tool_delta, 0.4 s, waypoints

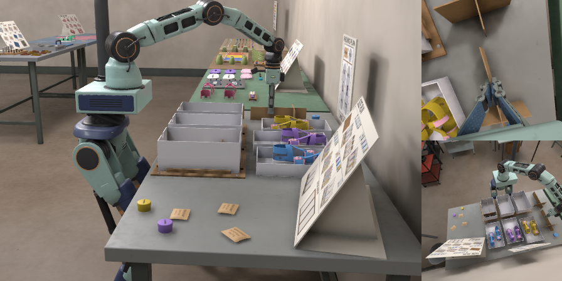R 266 481 2068, -1 100 0, 9 0 100, 2. Base. Camera 524, 0 29 96, 100 0 0

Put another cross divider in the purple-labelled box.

R500500491500500500498 B500500500
